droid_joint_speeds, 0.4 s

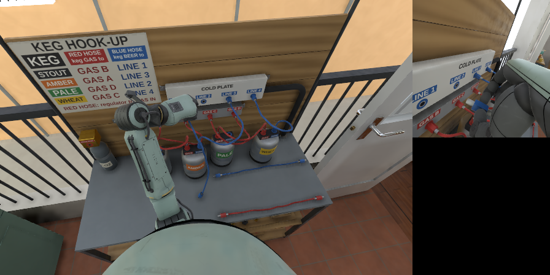R joints -21 24 119 -54 -104 61, 652 27 426, 46 -11 -88, 34 -89 29, 4, tips 23 40 128, 24 71 131, 8 54 76, -14 52 68. Torso joints 698. Base. Camera 106 -6 953, 63 -5 -78, -9 -100 0

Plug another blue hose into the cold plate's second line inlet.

[0.21, 0.29, -0.58, 0.01, -0.05, 0.67, 1.00, 0.000, 0.000, 0.000, 0.000, 0.000, 0.000, 0.000, 0.000, 0.000, 0.000, 0.000, 0.000, 0.000, 0.000, 0.000, 0.000]
